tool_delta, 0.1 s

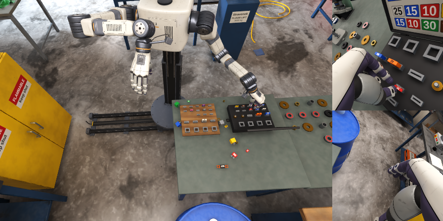R -111 639 524, 0 100 0, -22 0 -98, 96, tips 15 -12 123, 21 106 124, 4 106 125, -13 107 122, -28 104 102. L 533 1043 623, 0 100 -3, -87 1 49, 0, tips 15 -36 125, 16 -56 126, 6 -44 74, -10 -40 66, -21 -39 59. Base. Camera 2019, -3 86 50, 100 4 0

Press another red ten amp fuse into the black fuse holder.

R500500500 L500500498499498468501t500499500i500500500m500500499r500500500l500500500 B500500500
